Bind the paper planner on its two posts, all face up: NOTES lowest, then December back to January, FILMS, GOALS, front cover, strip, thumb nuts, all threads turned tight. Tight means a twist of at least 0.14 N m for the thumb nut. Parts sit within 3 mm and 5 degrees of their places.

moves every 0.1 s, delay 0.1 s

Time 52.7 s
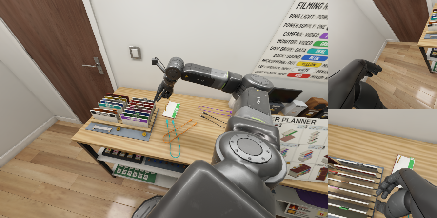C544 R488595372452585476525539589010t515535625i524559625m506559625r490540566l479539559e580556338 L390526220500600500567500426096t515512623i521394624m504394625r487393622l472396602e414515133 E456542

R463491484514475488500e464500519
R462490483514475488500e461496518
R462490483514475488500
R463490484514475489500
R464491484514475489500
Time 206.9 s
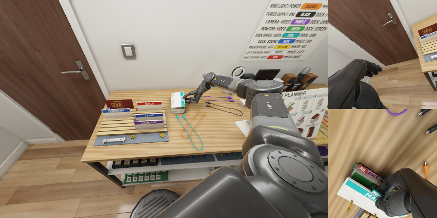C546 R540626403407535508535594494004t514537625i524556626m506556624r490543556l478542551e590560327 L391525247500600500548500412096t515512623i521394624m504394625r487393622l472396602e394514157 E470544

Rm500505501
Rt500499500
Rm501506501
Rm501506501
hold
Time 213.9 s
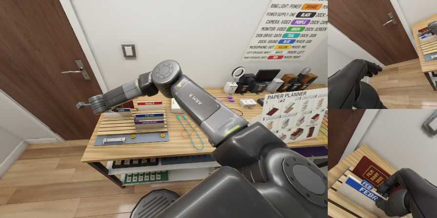C546 R430619368499598519494481598000t515540624i525553626m506554625r490540559l479540553e506545330 L392525247500600500548500412096t515512623i521394624m504394625r487393622l472396602e395513157 E470544

R501461501i497490496l500501498
R501450501r499501499
R501441500
R504443500499501501500
R521453506494505506500r500501499
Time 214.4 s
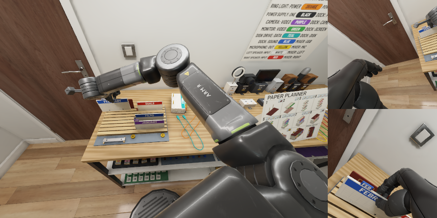C546 R431594368499598519495481598000t515540624i524553626m506554625r490541557l478541552e510532330 L392525247500600500548500412096t515512623i521394624m504394625r487393622l472396602e395513157 E470544

R540466513489511511500
R556480519484516515500
R562490520482517517500
R565496521481518518500
R564498520482518517500
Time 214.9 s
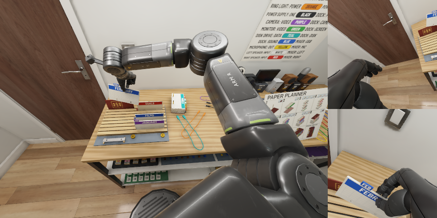C546 R455584375475597497521508597000t515540624i524553626m506554625r490542556l478541551e540529337 L392525247500600500547500412096t515512623i521394624m504394625r487393622l472396602e394513157 E470544

R563501519482518517500
R563503518481518517500
R563507518481518517500
R563510519482518517500e558519488
R564514519482518518500e556521484
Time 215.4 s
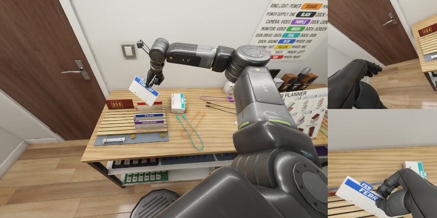C546 R486587383443580482541547578000t515540624i524553626m506554625r490542556l478541551e573538335 L391525247500600500548500412096t515512623i521394624m504394625r487393622l472396602e394514157 E470544

R562516517482517518500e550520481
R563518517481518517500
R561517517482518517500
R562518517482518517500
R562520517482518517500
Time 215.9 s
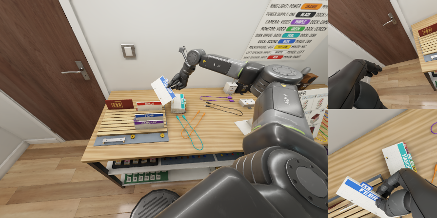C546 R517595391416552484541580544000t515540624i524553626m506554625r490542556l478541551e594549324 L391525247500600500548500412096t515512623i521394624m504394625r487393622l472396602e394514157 E470544

R558523515483517516500
R554528514484516515500
R546533512486514514500i497489496m499493497r500501499
R541536511488512512500
R535538509490511510500
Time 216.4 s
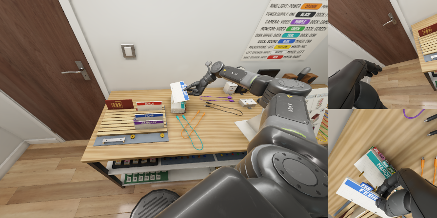C546 R543609398403525498524596512000t515539624i524552626m506554625r490543556l478541551e599556320 L391525247500600500548500412096t515512623i521394624m504394625r487393622l472396602e393514157 E470544

R529536508491510509500
R523529506493507507500
R515519504495505504500
R507509502
hold
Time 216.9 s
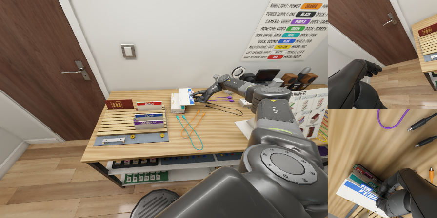C546 R553621401401514507514599499000t515539624i524552626m506554625r490543556l478541551e595564322 L391525247500600500548500412096t515512623i521394624m504394625r487393622l472396602e393514156 E470544

R499499500500500500500
hold
hold
R489497501498500500500
R480495503496501499500
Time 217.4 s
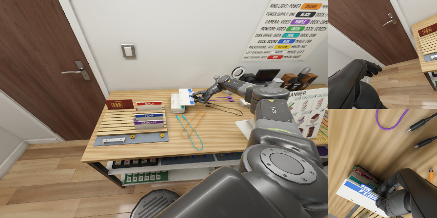C546 R553621401401514507514599498000t515539624i524552626m506554625r490543556l478541551e595564323 L391525247500600500548500412096t515512623i521394624m504394625r487393622l472396602e393514157 E470544

R472494504494501499500e489494508
R472495503494500498500t504518493i497490495
R478499501496500499500
R486502500
R494504499
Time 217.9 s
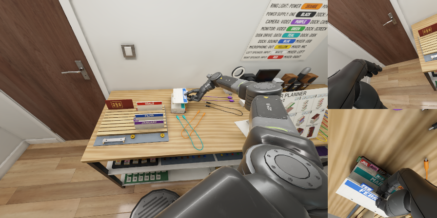C546 R542620402402516507516598490000t515539624i523552625m506554625r490543556l478541551e591562326 L391525247500600500548500412096t515512623i521394624m504394625r487393622l472396602e394514156 E470544

R496504499
R497504499
R497503500
R497502500
R498503499
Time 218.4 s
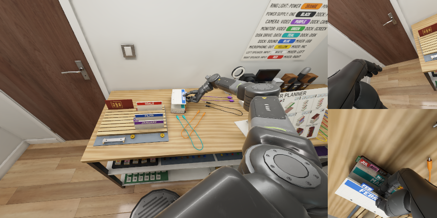C546 R540622402402516507516598491000t515539624i523552625m506554625r490543556l478541551e590563326 L391525247500600500548500412096t515512623i521394624m504394625r487393622l472396602e394514157 E470544

R498502499500500498500
R499502500500500497500
R499501501500500496500
R499501500500500495500
R499501500500500495500
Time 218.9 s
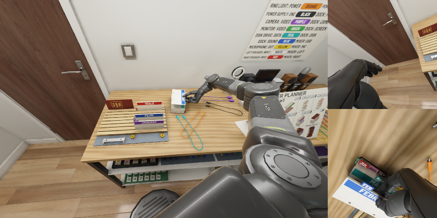C546 R540623402403521507521597491000t515539624i523552625m506554625r490543556l478541551e590562327 L391525247500600500548500412096t515512623i521394624m504394625r487393622l472396602e394514157 E470544

R500502500499500496500
hold
R499500500500500499500m500491495
R499500500
hold
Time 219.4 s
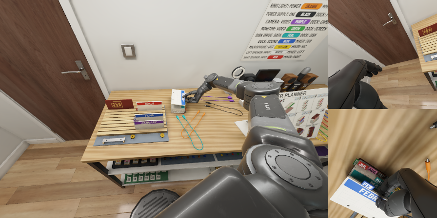C546 R540624402403525507524597490000t515540624i523553625m507554625r490543556l478541551e590562327 L391525247500600500548500412096t515512623i521394624m504394625r487393622l472396602e394514157 E470544

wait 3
R498500500
hold
R498500500
hold
hold
R499499501500498500500
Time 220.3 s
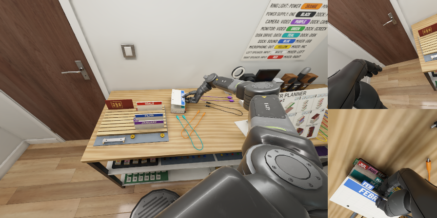C546 R539625402403525507524597490000t515540624i523553625m507554625r490543556l478541551e590562327 L391525247500600500548500412096t515512623i521394624m504394625r487393622l472396602e394514157 E470544

R500499501500497500500
R500499500500496499500
R501500500500497499500
R500500500
R499500500
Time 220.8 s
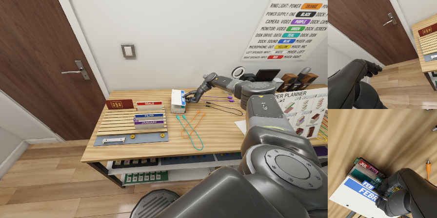C546 R540625402403525502525597491000t515539624i523553625m507554625r490543556l478541551e587563328 L391525247500600500548500412096t515512623i521394624m504394625r487393622l472396602e394514156 E470544

hold
R500499501
R501499501
R501499500
R500499499
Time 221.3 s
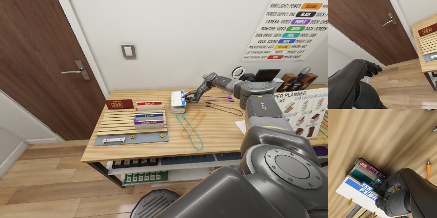C546 R540625402403525502525596491000t515539624i523553625m507554625r490543556l478541551e587563328 L391525247500600500548500412096t515512623i521394624m504394625r487393622l472396602e394514156 E470544

hold
hold
R500500500
hold
hold
hold
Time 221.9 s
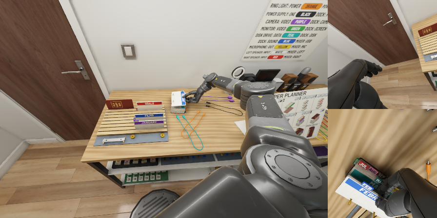C546 R540625402403525502525596491000t515539624i523553625m507554625r490543556l478541551e587563328 L391525247500600500548500412096t515512623i521394624m504394625r487393622l472396602e394514157 E470544

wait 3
R501499500
hold
hold
R500499500500500496500
R500499500500500493500i498490496
R499499501500500492500
R499500501500500492500
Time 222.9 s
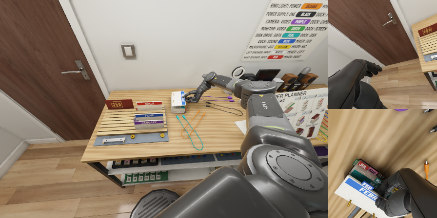C546 R540625402405531502531595491000t516539624i524553625m507554625r490543556l478541551e588562328 L391525247500600500548500412096t515512623i521394624m504394625r487393622l472396602e394514156 E470544

hold
hold
hold
Rt501509497i498495498m499496498
Rt499500500i500499500m500499500
Rt500499500i500501500m500501500
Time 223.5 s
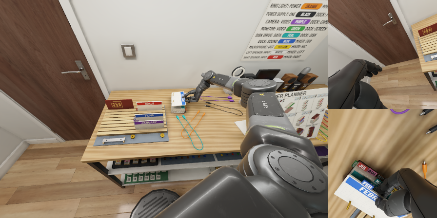C546 R540625402407536502536593491000t516539624i524554626m507554625r490543556l478541551e587560329 L391525247500600500548500412096t515512623i521394624m504394625r487393622l472396602e394514157 E470544

Rt500499500i500501500m500502500
Rt500498500i500502500m500503500
Rt500498500i500503500m500503500
Rt500497500i500503500m500503500
Rt500498500
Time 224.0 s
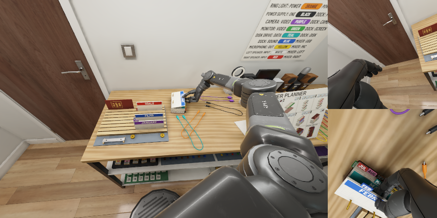C546 R540625402407536502536593491007t515536625i524557626m507558625r490543556l478541551e587560329 L391525247500600500548500412096t515512623i521394624m504394625r487393622l472396602e394514157 E470544

hold
hold
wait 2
R504499499
R511498499
R517495498500499499500
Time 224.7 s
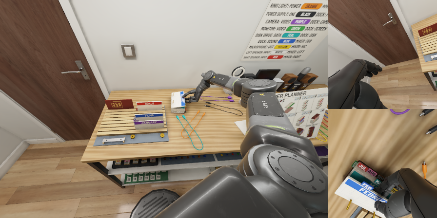C546 R541625402407536502536593491010t515534625i524558626m507559625r490543556l478541551e588560328 L391525247500600500548500412096t515512623i521394624m504394625r487393622l472396602e394514156 E470544

R519491496501498498500
R509481492505494496500i500501500r500499501l500499501
R491468485509489492500r500499502l500499504
R475460479513484489500r500499505l500499503
R467461475515481487500i499500499m499500500r500499504l501499506
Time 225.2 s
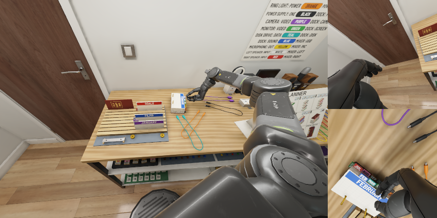C546 R544616397410544495543590503010t515534625i524559626m507559625r490542557l478540553e596553323 L391525247500600500548500412096t515512623i521394624m504394625r487393622l472396602e393514156 E470544

R465469473516480486500r500499507
R464478472517479485500l501499504e505486496
R464486472517479485500r500499504l500500502e501488500
R464492472517479485500r500500502e497491503
R464496471516479485500e493495506
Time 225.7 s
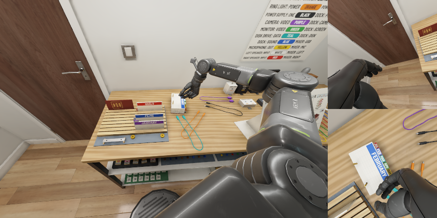C546 R527605384429568483556569545010t515534625i523559625m506559625r490540565l479539559e598547321 L391525247500600500548500412096t515512623i521394624m504394625r487393622l472396602e393514157 E470544

R463495471516479485500e489493508
R463496472517479486500e484492511
R464497471517479486500e482490512
R464497470517479485500e475489515
R464497470517479485500e469489517
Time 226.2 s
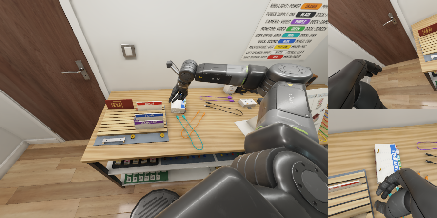C546 R510604369457589485547536581010t515534625i523559625m506559625r490540566l478539559e590543327 L391525247500600500548500412096t515512623i521394624m504394625r487393622l472396602e394514157 E470544

R464498470516480485500e465490518
R464498470516480486500e460487517
R465500470516479486500
R465503470517479485500
R468509472515481486500
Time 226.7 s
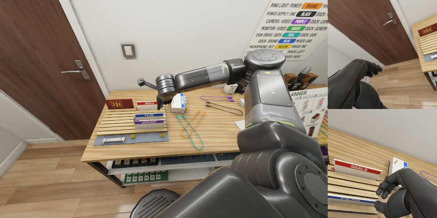C546 R493603355485599503518500598010t515534625i523559625m506559625r490540566l478539559e569536336 L392524246500600500547500412096t515512623i521394624m504394625r487393622l472396602e394513157 E470544

R473518476513484489500
R481522483509488492500
R488521489506492495500
R494514495503496497500
R498507498
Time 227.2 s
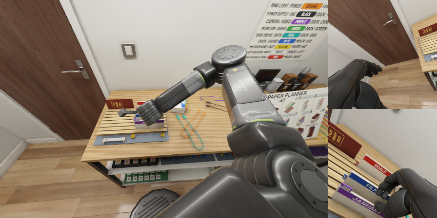C546 R483612346499598519494481598010t515534625i523559625m506559625r490540566l478539559e552539340 L392524246500600500548500412096t515512623i521394624m504394625r487393622l472396602e394513157 E470544

hold
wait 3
R501500501
hold
R502500501
hold
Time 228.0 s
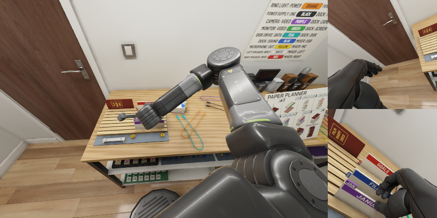C546 R482613345499598519494481598010t515534625i523559625m506559625r490540566l478539559e551539340 L392524246500600500548500412096t515512623i521394624m504394625r487393622l472396602e394513157 E470544

R501500501
hold
R500501501
R500505500
R500510500501499501500
R500512500
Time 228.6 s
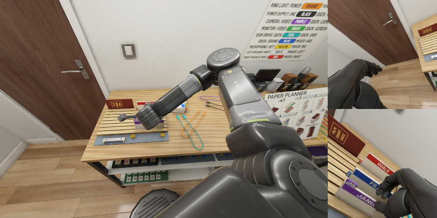C546 R482615346499598519493481598010t515534625i523559625m506559625r490540566l478539559e551540340 L392524246500600500548500412096t515512623i521394624m504394625r487393622l472396602e394513157 E470544

R501511500
R501509501
R501507501
R500504501
hold
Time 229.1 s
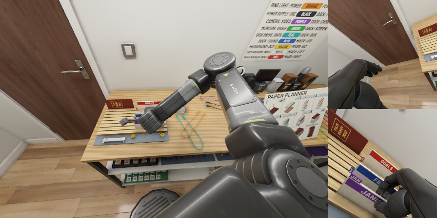C546 R482619346498598520493480598010t515534625i523559625m506559625r490540566l478539559e550543340 L392524246500600500548500412096t515512623i521394624m504394625r487393622l472396602e394513157 E470544

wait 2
Rt500506500i500496500m500495500
hold
Rt500506500i500496500m500495500
Rt500502500i500496500m500495500
Rt500503499i500499500m500499499
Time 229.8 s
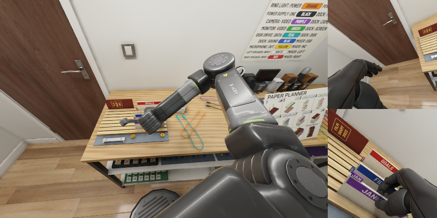C546 R482619346498598520493480598002t515538625i524556625m506555626r490540566l478539559e550543340 L392524246500600500548500412096t515512623i521394624m504394625r487393622l472396602e394513157 E470544

Rt500510497i499498499m500497498r500500499
Rt501517494i499496498m499495497r500500497l501500497
Rt502520493i498493497m499492496
Rt502518493i499492497m499491496r500500497
Rm500490495r500500497l501500498
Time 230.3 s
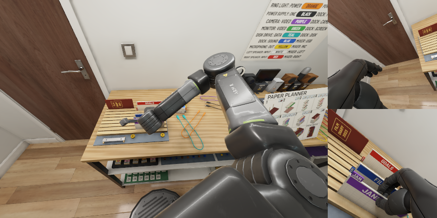C546 R482620345498598520493480598000t515541625i523555625m506555626r490540563l479539557e550543340 L392524246500600500548500412096t515512623i521394624m504394625r487393622l472396602e394513157 E470544

Rl500500498
Rr500500497l500500498
R501494501r500500497l500500498
R501485500
R500471500i498491496r500501498l500501498
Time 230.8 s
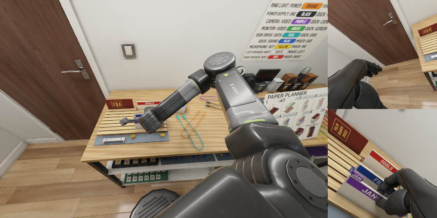C546 R482617345498598520493480598000t516541625i524555625m507555626r491540559l479540554e551542340 L392524246500600500548500412096t515512623i521394624m504394625r487393622l472396602e394513157 E470544

R500457500
R501447501
R501443500i498493497r499501499l500501499e513466491
R506449505497503502500
R515458513492508507500
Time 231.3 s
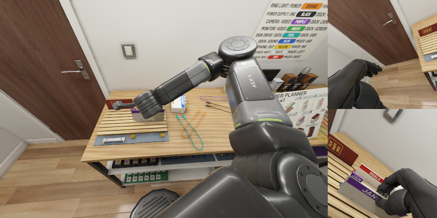C546 R483593346498598519495481598000t516541625i524555625m507554625r490542557l478541552e557528337 L391525247500600500548500412096t515512623i521394624m504394625r487393622l472396602e394514157 E470544

R526473522487512512500r500501499l500501499
R533484528484515515500
R536493530483517517500
R536497530482518517500
R536499530482517517500
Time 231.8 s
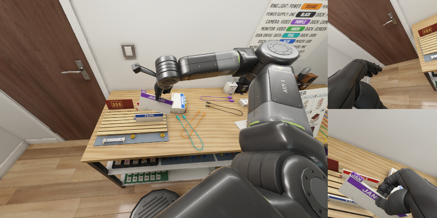C546 R497585358474596496522510597000t516541625i524555625m507554625r490542556l478542551e583534329 L391525247500600500548500412096t515512623i521394624m504394625r487393622l472396602e394514157 E470544

R535502529483517517500
R536505529483518517500e534515480
R535507529483518517500
R535509530482517517500
R535513529482517517500
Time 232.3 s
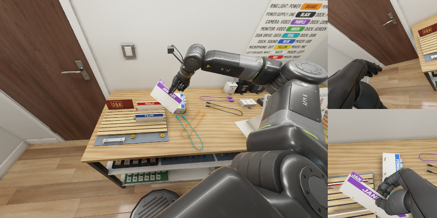C546 R514587371442579482540547578000t516541625i524555625m507554625r490542556l478542551e600543320 L391525247500600500548500412096t515512623i521394624m504394625r487393622l472396602e394514157 E470544

R535515528483517516500
R535516527483518516500
R534517527483518517500
R534518527483518517500
R535521527483517517500
